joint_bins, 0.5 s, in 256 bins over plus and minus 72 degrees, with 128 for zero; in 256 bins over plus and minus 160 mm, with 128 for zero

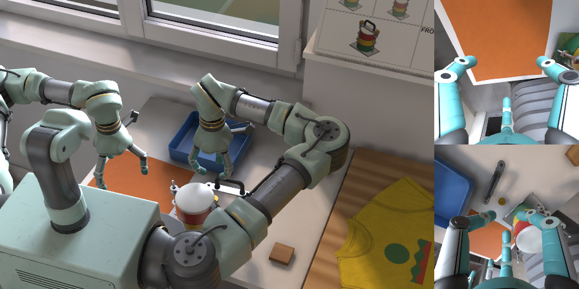R joints 98 33 -90 113 -118 112 46, 438 -118 148, -1 0 -100, -100 2 1, 42, tips 0 -29 146, 25 15 146, -25 14 146. L joints 94 35 -87 127 -121 112 -19, 381 122 129, 0 0 -100, 27 -96 0, 112, tips 0 64 147, 56 -32 147, -55 -32 147. Torso joints 265. Base. Camera -485 -473 1205, 67 25 -70, 31 -95 -4

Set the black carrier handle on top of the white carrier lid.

128 127 120 120 130 120 88 76 128 128 128 128 128 128 128 128 128 128 128 128 128 128 128 128 202 128 128 128 128 128 128 128 128 128 128 128 128 128
